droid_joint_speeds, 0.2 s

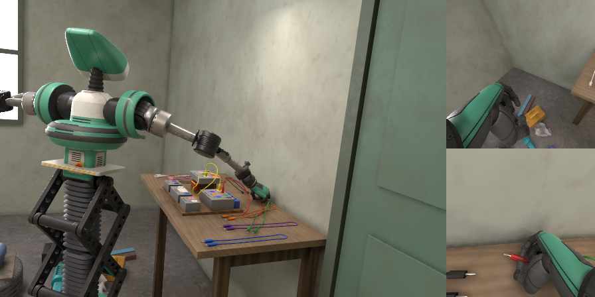R joints 43 68 -65 59 39 -29 109, 527 -646 -4, 46 12 -88, 25 -97 0, 0, tips 17 36 105, 19 56 107, 6 44 66, -10 40 58, -21 40 53. L joints 117 100 -103 126 79 -63 49, 430 353 278, 7 -29 -95, -97 -25 0, 10, tips 18 -29 106, 18 -64 108, 6 -43 74, -10 -40 66, -21 -39 60. Torso joints 311. Base. Camera -1246 -998 545, 94 31 -16, 32 -94 9

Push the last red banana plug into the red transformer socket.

[0.03, 0.18, 0.05, 0.25, 0.07, -0.14, -0.04, 1.00, 0.000, 0.000, 0.000, 0.000, 0.000, 0.000, 0.000, 0.000, 0.000, 0.000, 0.000, 0.000, 0.000, 0.000, 0.000, 0.00, 0.01, 0.00, 0.00, 0.00, 0.00, -0.01, 0.90, 0.000, 0.000, 0.000, 0.000, 0.000, 0.000, 0.000, 0.000, 0.000, 0.000, 0.000, 0.000, 0.000, 0.000, 0.000, 0.000, 0.000, 0.000, 0.00]
